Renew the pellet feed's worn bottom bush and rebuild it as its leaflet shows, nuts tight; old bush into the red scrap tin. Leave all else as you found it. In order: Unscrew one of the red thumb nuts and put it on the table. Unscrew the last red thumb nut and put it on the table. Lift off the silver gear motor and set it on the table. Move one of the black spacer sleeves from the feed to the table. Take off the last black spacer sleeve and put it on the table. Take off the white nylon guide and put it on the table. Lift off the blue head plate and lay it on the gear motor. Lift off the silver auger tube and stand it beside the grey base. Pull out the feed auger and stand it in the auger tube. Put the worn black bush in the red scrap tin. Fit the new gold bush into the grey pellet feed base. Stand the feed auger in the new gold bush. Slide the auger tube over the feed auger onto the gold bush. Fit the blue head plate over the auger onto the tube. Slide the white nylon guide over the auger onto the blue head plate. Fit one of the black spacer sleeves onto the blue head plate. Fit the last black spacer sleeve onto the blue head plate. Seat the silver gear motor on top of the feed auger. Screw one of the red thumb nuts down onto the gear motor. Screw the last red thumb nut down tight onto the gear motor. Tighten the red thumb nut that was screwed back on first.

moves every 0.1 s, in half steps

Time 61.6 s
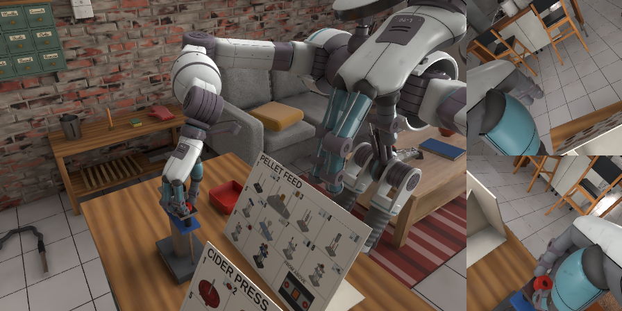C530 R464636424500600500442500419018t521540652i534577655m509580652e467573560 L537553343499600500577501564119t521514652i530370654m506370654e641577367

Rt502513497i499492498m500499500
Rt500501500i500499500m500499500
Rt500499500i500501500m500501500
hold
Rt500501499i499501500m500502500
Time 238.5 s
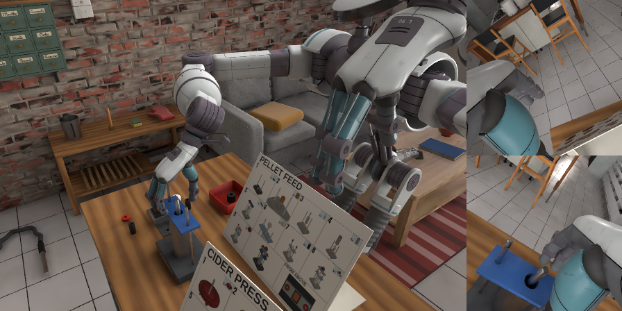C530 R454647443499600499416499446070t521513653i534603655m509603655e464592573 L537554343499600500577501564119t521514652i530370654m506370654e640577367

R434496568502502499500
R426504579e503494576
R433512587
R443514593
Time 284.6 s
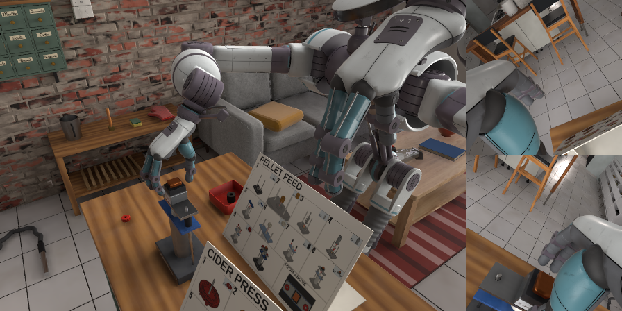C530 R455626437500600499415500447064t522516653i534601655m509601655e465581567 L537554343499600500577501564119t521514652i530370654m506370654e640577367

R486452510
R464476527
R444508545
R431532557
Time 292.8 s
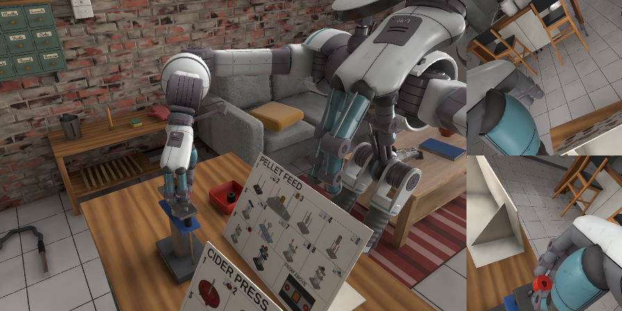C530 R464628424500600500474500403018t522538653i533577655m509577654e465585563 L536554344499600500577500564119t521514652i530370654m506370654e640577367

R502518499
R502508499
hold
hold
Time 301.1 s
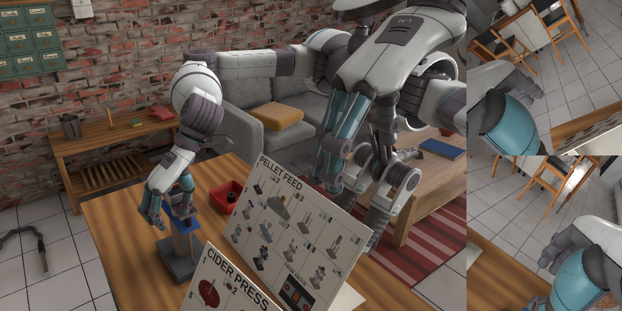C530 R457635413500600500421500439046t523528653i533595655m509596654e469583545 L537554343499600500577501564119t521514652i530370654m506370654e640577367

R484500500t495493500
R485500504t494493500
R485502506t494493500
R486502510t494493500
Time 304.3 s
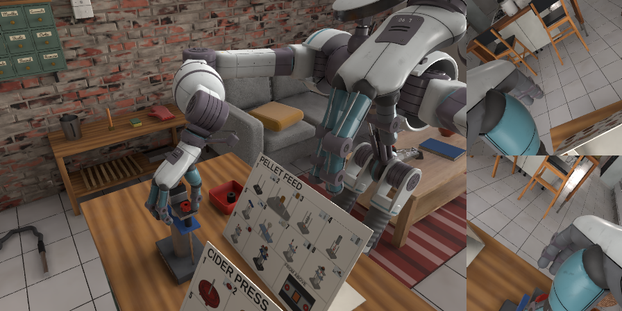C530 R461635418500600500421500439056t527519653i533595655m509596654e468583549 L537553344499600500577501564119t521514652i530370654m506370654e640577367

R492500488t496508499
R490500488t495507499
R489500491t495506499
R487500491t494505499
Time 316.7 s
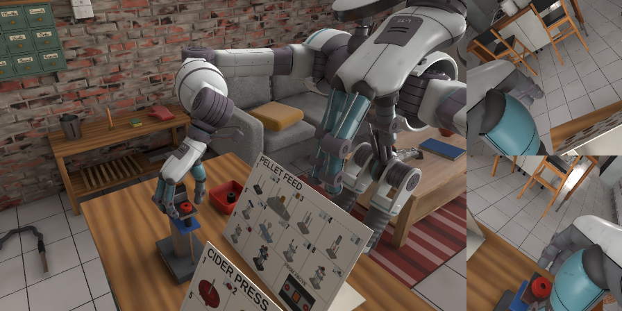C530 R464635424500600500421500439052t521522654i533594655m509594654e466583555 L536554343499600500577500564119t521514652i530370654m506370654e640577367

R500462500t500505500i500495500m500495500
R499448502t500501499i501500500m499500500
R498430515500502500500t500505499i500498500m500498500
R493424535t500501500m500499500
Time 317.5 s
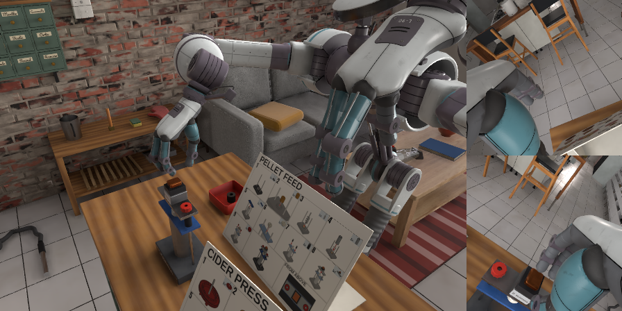C530 R459617445499600500419499442036t522531653i534587654m509588654e465575572 L537554344499600500577501564119t521514652i530370654m506370654e640577367

R478536606501506498500
R480548599501506498500i500501500
R483558594e506526596
R483566588500504500500
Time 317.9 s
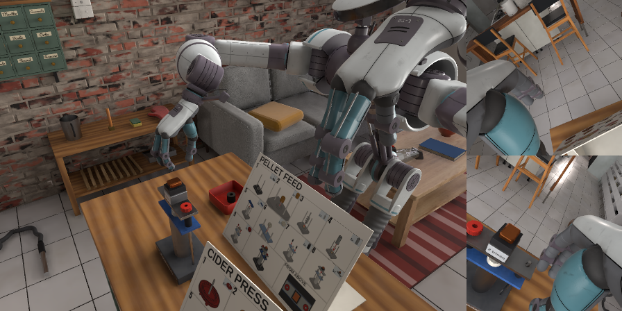C530 R455628465500600500417500445041t521527653i534588654m509589654e465580593 L537554343499600500577501564119t521514652i530370654m506370654e640577367

R483578581500504500500
R485586573502504499500
R487594558
R490600544500502500500
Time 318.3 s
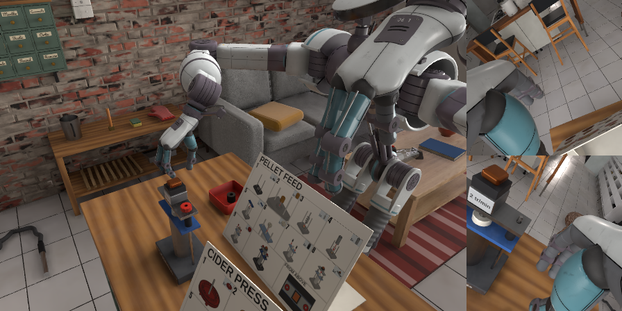C530 R452646479500600500415500447041t521527653i534589654m509589654e468589608 L537553344499600500577501564119t521514652i530370654m506370654e640577367

R495604526500502500500e508544527
R498602515e505542509
R499596504e502540501
R501592502
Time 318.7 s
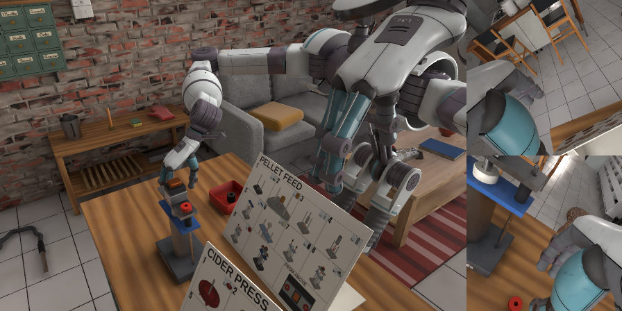C530 R452667482500600500415500447041t521527653i534589654m509589654e469598612 L537554343499600500577501564119t521514652i530370654m506370654e640577367

R500578500
R502564499
R500542500
R500528500
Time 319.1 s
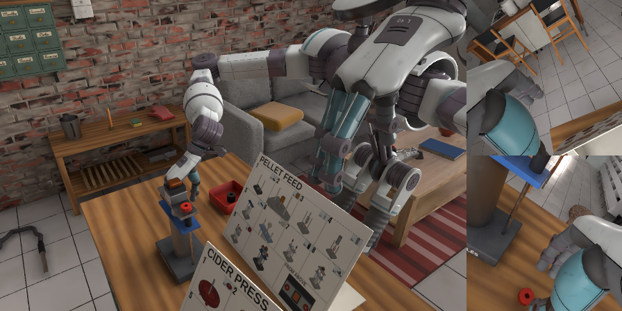C530 R452679483500600500415500447041t521527653i534589654m509589654e469605611 L536554343499600500577501564119t521514652i530370654m506370654e640577367

R500512500
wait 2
R500500500
R500502500
R500508500
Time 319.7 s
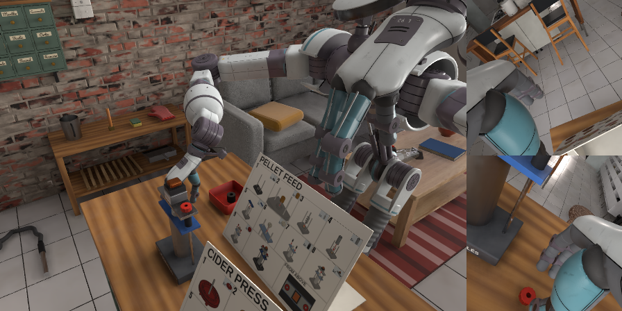C530 R452680482500600500415500447041t521527653i534589654m509589654e469606611 L537554343499600500577501564119t521514652i530370654m506370654e640577367

R500516500
R500532500
R500544500
R500548500
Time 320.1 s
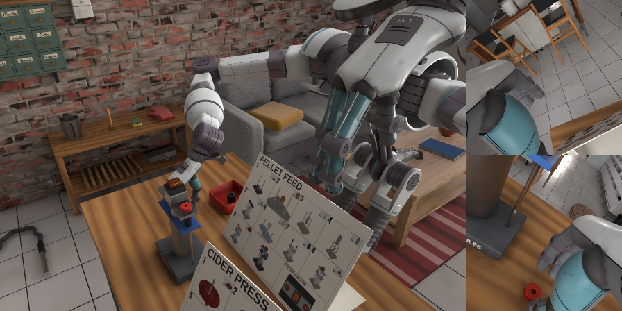C530 R452686482500600500415500447041t521527653i534589654m509589654e470609610 L537554343499600500577501564119t521514652i530370654m506370654e640577367

R499542498
R499534498
R500522500e499504496
hold
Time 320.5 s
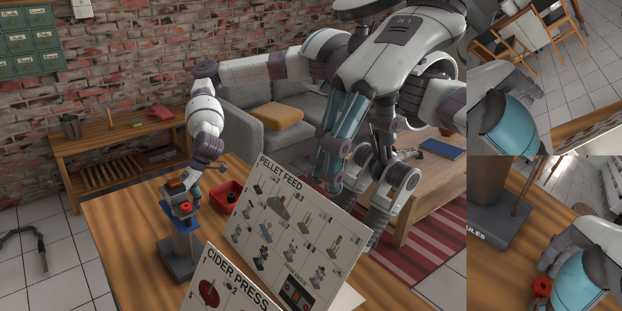C530 R452693482500600500415500447041t521527653i534589654m509589654e470612609 L536554343499600500577501564119t521514652i530370654m506370654e640577367

hold
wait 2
Rt500501500i500499500m500499500
Rt500504500i500496500m500495500
hold
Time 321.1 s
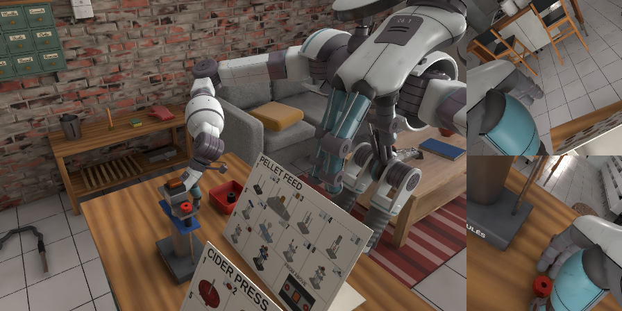C530 R452693482500600500415500447039t522528653i534587654m509587654e470612609 L537554343499600500577501564119t521514652i530370654m506370654e640577367

Rt500504500i500496500m500495500
Rt500503500i500496500m500495500
Rt500503500i500496500m500495500
Rt500503500i500496500m500495500
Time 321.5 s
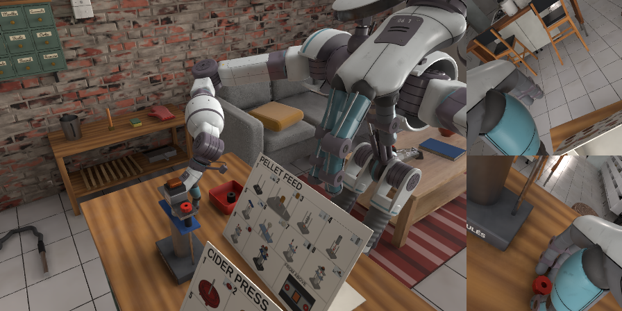C530 R452693482500600500415500447028t522532653i534582654m509581654e470612609 L537554343499600500577501564119t521514652i530370654m506370654e640577367

Rt500503500i500496500m500495500
Rt500503500i500496500m500495500
Rt499504500i500495500m500495500
Rt499499500i500495500m500501500
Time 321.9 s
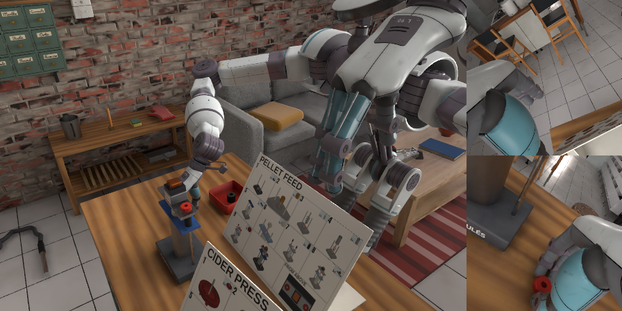C530 R452693482500600500415500447021t522535653i534577655m509576655e470612609 L537554343499600500577501564119t521514652i530370654m506370654e640577367

Rt500501500i500499500m500499500
Rt501508498i499498499m500496498
Rt502514496i499496498m500493497
Rt501512497m500495498
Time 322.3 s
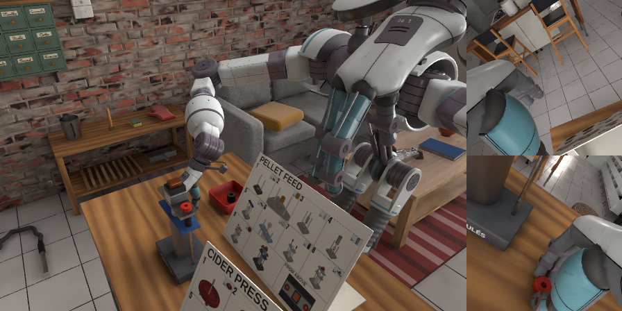C530 R452693482500600500415500447019t522536653i533576654m509575654e470612609 L537554343499600500577501564119t521514652i530370654m506370654e640577367

R500494500t501512497m499494498
R500484500
R500466500
R502450499
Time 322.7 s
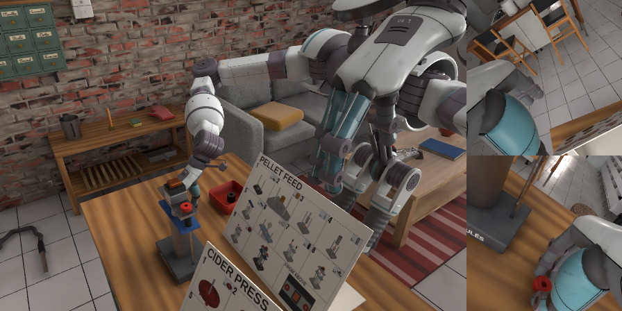C530 R452690482499600500415500447018t522537653i534576654m508575654e470610610 L536554343499600500577501564119t521514652i530370654m506370654e640577367

R500432500
R498418501
R499402498t500512497i499494498
R501396498499498498500e497446503
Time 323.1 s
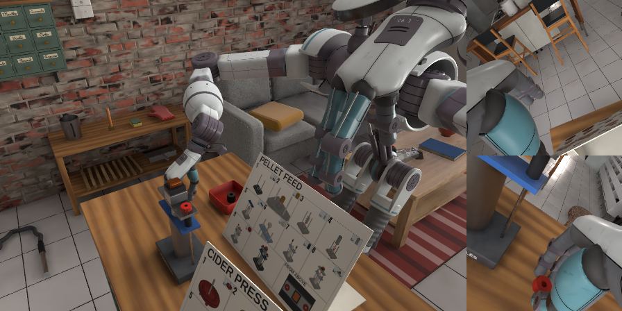C530 R452673482499600500415499447018t522537653i534576654m508575654e469603611 L537554343499600500577501564119t521514652i530370654m506370654e640577367

R499394490499494498500t500514497i499493498m500493497
R497396480502490499500t501515496
R495400468502486499500
R493402458502480499500t501516496i499492498m500492497
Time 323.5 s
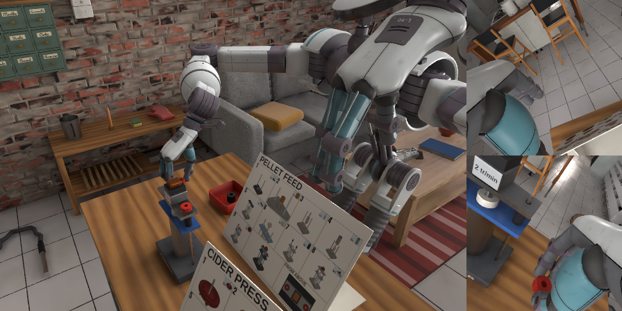C530 R451651478500600500419500442018t522537653i534576654m509575654e468592610 L537553344499600500577501564119t521514652i530370654m506370654e640577367

R492408448500474500500
R491414438500470500500
R491426430500466500500
R488438429500466500500e491470444
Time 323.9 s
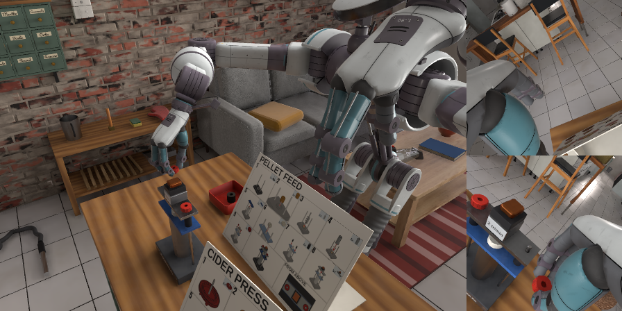C530 R449633466500600500433500426018t522537653i534576654m509575655e466585601 L537553344499600500577501564119t521514652i530370654m506370654e640577367

R489456430500466500500e493476444
R490472434498468501500
R491494446498474499500
R494516462499482498500
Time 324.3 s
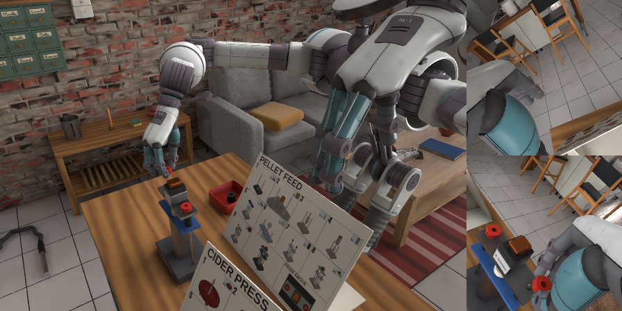C530 R448627452500600500451500413018t522537653i534576654m509575655e465582590 L537554343499600500577500564119t521514652i530370654m506370654e640577367

R497522480498490501500
R500520494498496501500
hold
R501502502
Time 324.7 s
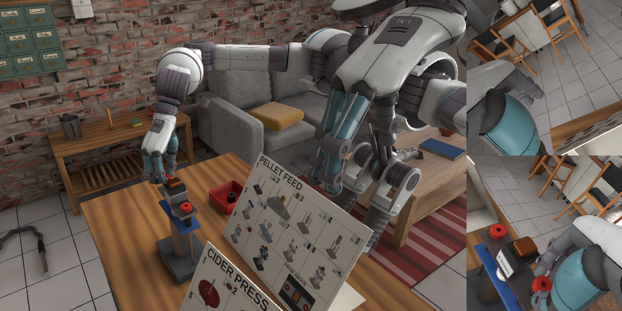C530 R447631450500600500455500411018t522537653i534576654m509575655e464584588 L536554343499600500577500564119t521514652i530370654m506370654e640577367

hold
hold
R498506501
R496512501
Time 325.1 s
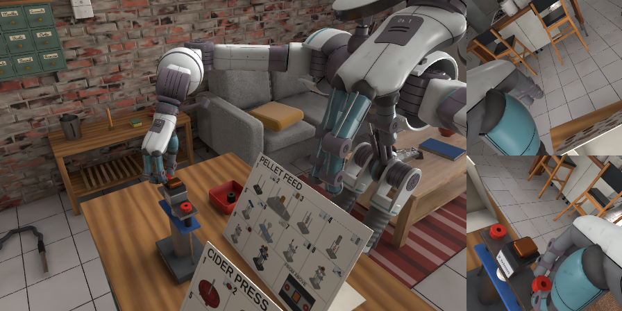C530 R447631450500600500455500411018t522537653i534576654m509575655e464585588 L537554343499600500577501564119t521514652i530370654m506370654e640577367

R497516503
R499516502
R500516500
R502516499
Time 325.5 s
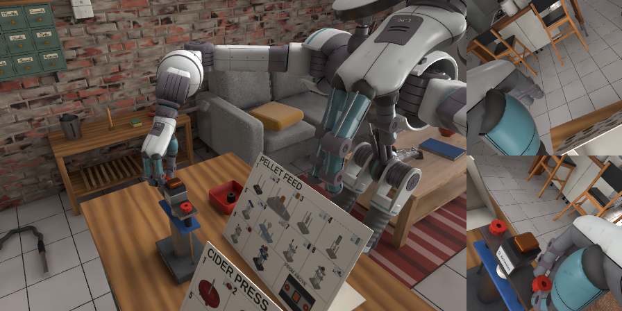C530 R446633450500600499455499411018t522537653i534576654m509575655e464586588 L537553344499600500577501564119t521514652i530370654m506370654e640577367

R502516499
hold
hold
R498504499
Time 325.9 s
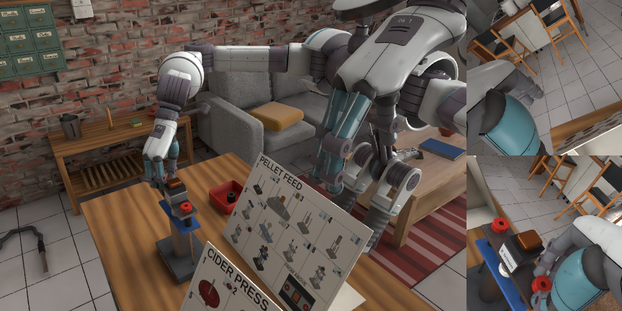C530 R447635450500600500455500411018t522537653i534575654m509574654e464587588 L537554343499600500577501564119t521514652i530370654m506370654e640577367

R498504499500502500500
R499502498500510500500
R500500500500522500500
R500500500500540500500
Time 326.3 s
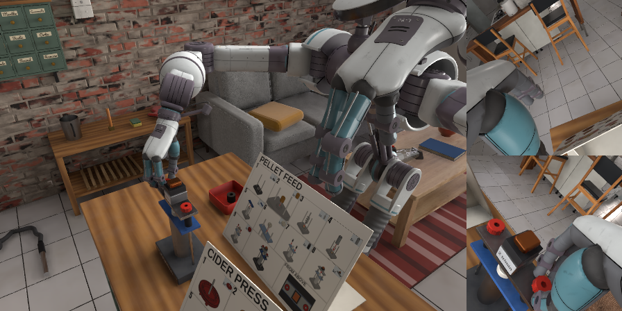C530 R447635450500600500446500416018t522537653i534575654m509574654e464586588 L537554343499600500577501564119t521514652i530370654m506370654e640577367

R499500498500554500500
R499500498500560500500
R499500498501562502500t502517495
R499500498501562502500e500478448
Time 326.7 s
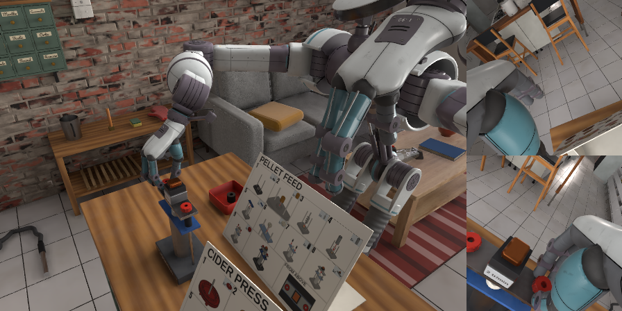C530 R447635451500600499416500446018t521536653i534575654m509574654e464584582 L537553344499600500577501564119t521514652i530370654m506370654e640577367

R499500498501562502500
R499500496502562499500
R499500496502564499500
R499500496502564499500
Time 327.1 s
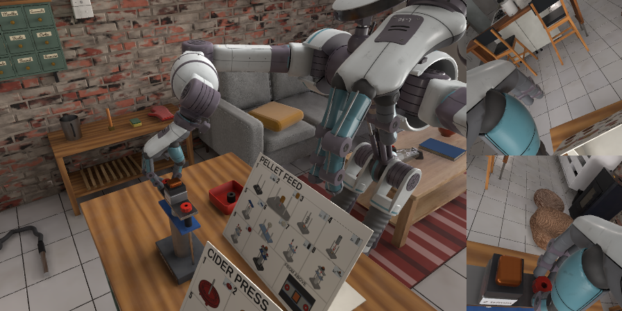C530 R447635451501600499401500489018t521536653i534575654m509574654e464582571 L537553344499600500577501564119t521514652i530370654m506370654e640577367

R499498496502560501500
R499498496502546501500
R499498496502532501500t504518495m499493497
R497496497500518500500
